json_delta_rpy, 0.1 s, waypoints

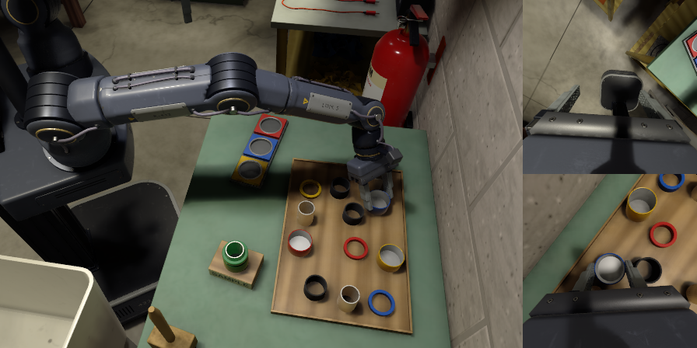R 652 -515 45, 5 -50 -86, -99 -10 0, 54. L 417 158 243, 0 0 -100, 0 -100 0, 110. Base. Camera 168 -881 870, 25 54 -80, 90 -43 -1

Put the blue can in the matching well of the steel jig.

{"right": {"position": {"x": -0.5, "y": 1.3, "z": 15.1}, "rotation": {"roll": 0.0, "pitch": -0.1, "yaw": 0.3}, "grip": 0.47}, "left": {"position": {"x": -0.1, "y": -0.2, "z": 0.1}, "rotation": {"roll": 0.0, "pitch": -0.1, "yaw": 0.0}}, "base": {"forward": 0.1, "left": -0.1, "turn_left": 0.0}}
